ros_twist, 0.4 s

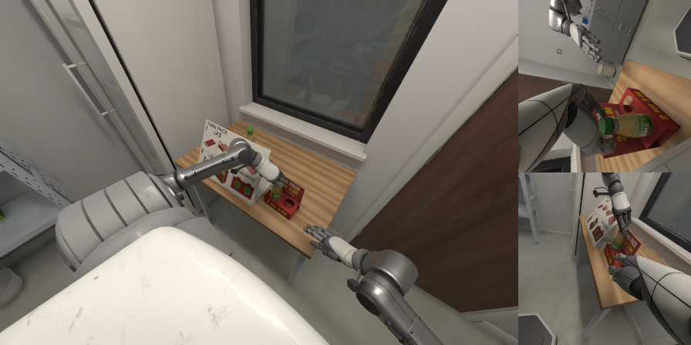R 392 47 138, -25 12 -96, 45 89 0, 40, tips 30 104 101, 29 155 104, 4 166 110, -19 156 106. L 531 371 171, 56 1 -83, -2 100 0, 30, tips 13 -20 134, 16 -83 135, 7 -47 78, -11 -43 70. Base. Head 45 48. Camera 110 58 797, 47 47 -74, 71 -71 0

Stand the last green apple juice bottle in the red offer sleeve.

right_twist: {linear: {x: 0.000, y: 0.000, z: 0.000}, angular: {x: 0.00, y: 0.00, z: 0.00}}
right_gripper: {position: 0.040}
right_thumb: {thumb_x: 0.000, thumb_y: 0.000, thumb_z: 0.000}
right_index: {index_x: 0.000, index_y: 0.000, index_z: 0.000}
right_middle: {middle_x: 0.000, middle_y: 0.000, middle_z: 0.000}
right_ring: {ring_x: 0.000, ring_y: 0.000, ring_z: 0.000}
left_twist: {linear: {x: 0.005, y: 0.001, z: 0.037}, angular: {x: 0.00, y: 0.00, z: 0.00}}
left_gripper: {position: 0.030}
left_thumb: {thumb_x: -0.001, thumb_y: 0.004, thumb_z: 0.000}
left_index: {index_x: 0.000, index_y: -0.003, index_z: 0.000}
left_middle: {middle_x: 0.000, middle_y: 0.000, middle_z: 0.000}
left_ring: {ring_x: 0.000, ring_y: 0.000, ring_z: 0.000}
cmd_vel: {linear: {x: 0.000, y: 0.000}, angular: {z: 0.000}}
head: {pan: 0.00, tilt: 0.00}
